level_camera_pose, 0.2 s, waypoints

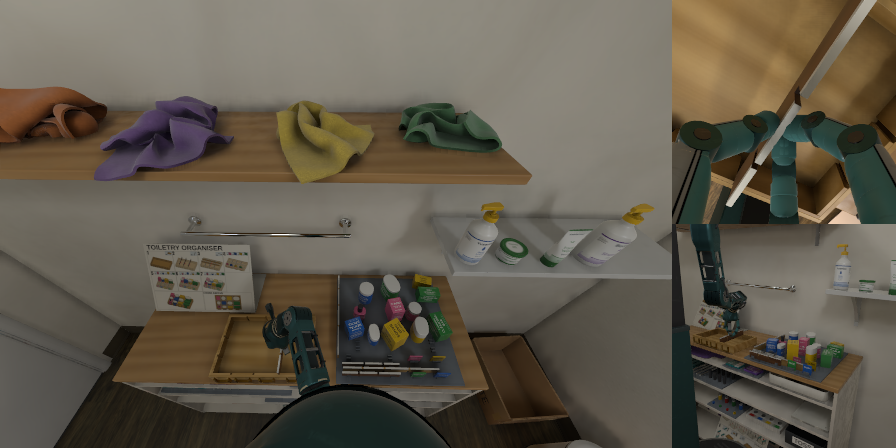R -186 870 293, -4 100 6, 100 4 0, 0, tips 0 -12 152, 6 3 150, -6 3 151. Base. Head 8 44. Camera 943, 0 69 72, 100 0 0
R454718323496600506600504500000t500500500i500500500m500500500 B500500500 E500500

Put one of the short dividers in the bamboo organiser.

R454718323496600505600504500015t500522488i478488483m523487481
